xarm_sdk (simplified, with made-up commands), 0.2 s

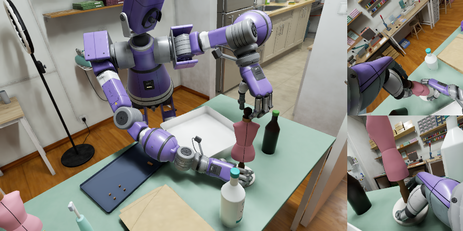R 539 299 31, -23 82 -52, 88 40 25, 64, tips 16 8 124, 21 87 125, 4 87 125, -12 88 122. L 544 293 298, -17 -6 -98, -92 -34 18, 30, tips 15 -24 125, 21 -69 125, 4 -69 125, -13 -70 122. Base. Camera 1063 21 661, -83 7 -55, 15 99 -9
right.set_servo_cartesian([539.0, 299.0, 31.4, 154.7, -54.6, 135.5])
right.set_gripper_position(570)
right.move_thumb(16.1, 7.7, 123.8)
right.move_index(21.4, 86.9, 125.2)
right.move_middle(3.6, 87.1, 125.4)
right.move_ring(-12.2, 87.5, 121.9)
left.set_servo_cartesian([544.4, 293.5, 297.7, 169.7, 0.1, -70.1])
left.set_gripper_position(269)
left.move_thumb(15.3, -23.6, 124.8)
left.move_index(20.7, -68.9, 125.1)
left.move_middle(4.4, -68.9, 125.1)
left.move_ring(-12.5, -69.8, 121.9)
base.move(0.0, 0.0, 0.0)

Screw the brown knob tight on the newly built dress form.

right.set_servo_cartesian([538.3, 297.0, 22.6, 153.9, -53.5, 136.1])
right.set_gripper_position(617)
right.move_thumb(-1.8, 2.1, 121.2)
right.move_index(21.4, 87.1, 125.2)
right.move_middle(3.6, 87.3, 125.5)
right.move_ring(-12.3, 87.7, 121.9)
left.set_servo_cartesian([546.6, 295.1, 296.7, 169.7, 0.1, -40.1])
left.set_gripper_position(264)
left.move_thumb(15.1, -23.7, 124.8)
left.move_middle(4.4, -68.6, 125.0)
base.move(0.0, -0.1, 0.0)
